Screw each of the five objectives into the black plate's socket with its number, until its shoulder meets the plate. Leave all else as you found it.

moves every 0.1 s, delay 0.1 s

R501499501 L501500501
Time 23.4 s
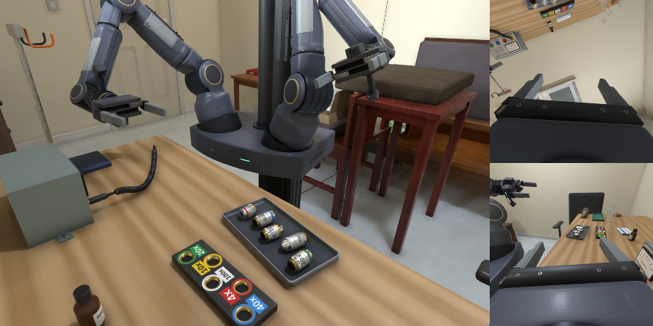C527 R441556422583507444445493417110e408492503 L550530409440507421571460442110e545475499

L501500500
L501501498501500500500
R500500500 L502504495503499499500
L503507492505498498500
L503510488507498498500
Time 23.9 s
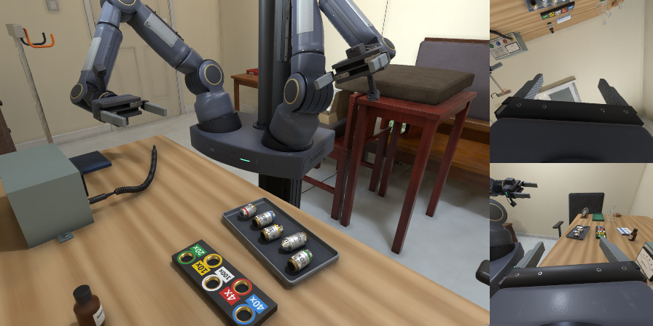C527 R441555422583507444445493417110e408492503 L550531408440509420571460442110e546475498

L504514485509497497500
L505517481511496496500
L505518479512496496500
L505520478512495496500
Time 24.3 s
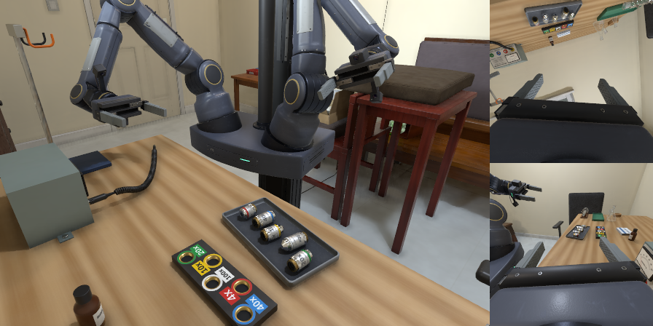C527 R441556422583507444444493417110e408492503 L552537401444522420572465440110e546473493

L505522476513494495500
L504524474514493495500e505494478
L503524473513493495500e505494476
L502525472513492495500e507495475
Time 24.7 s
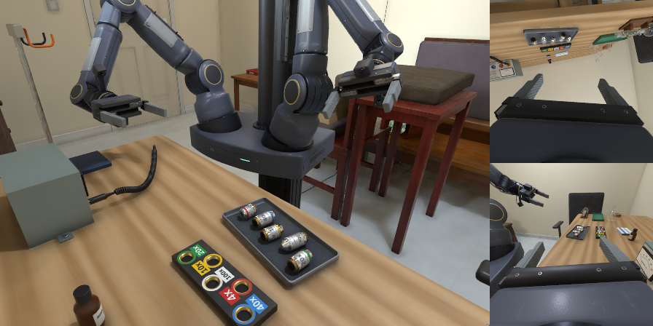C527 R441556422583507444444493417110e408492503 L553546391452541422574471439110e549470485

L500525472513491495500e509496475
L498524473512491495500e510497475
L495524473511491496500e511498473
L492522474510490497500e512499473
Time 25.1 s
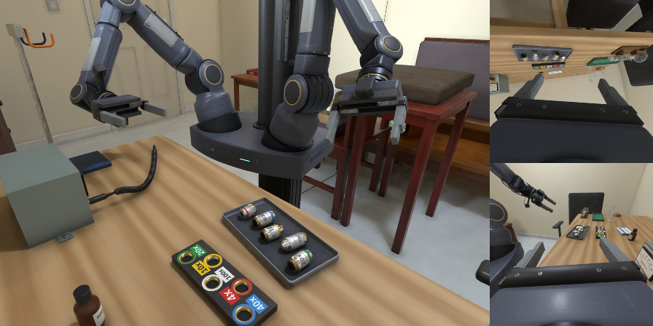C527 R441556421583507444444493417110e408492503 L553557379465558427579477444110e553469474

L488520476509490497500e513500473
L486518479508489498500e513502474
L483516481507489499500e514503474
L480513484506489500500e515504475
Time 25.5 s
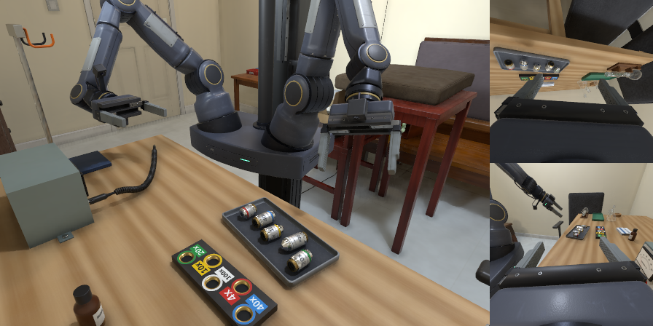C527 R441556421583507444444493417110e408492503 L548566368478569431586481453110e558469462

L478510487505489501500e516505475
L478506490504489502500e516506477
L478504494504490503500
L478501496503490503500
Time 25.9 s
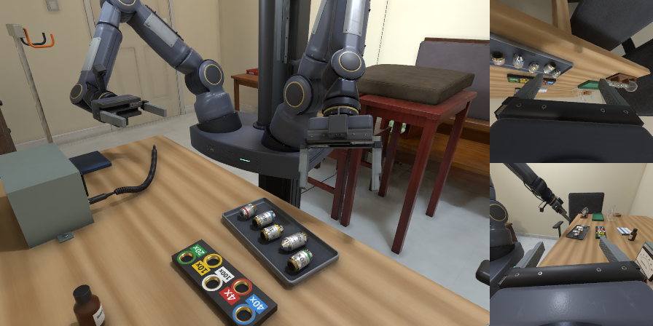C527 R441556421583507444444493417110e408492503 L539571362488575434593485466110e565471452

L479499498503490504500
L480497500503490504500e515509482
L482495502503491504500e515510484
L485494503502491504500e515510486
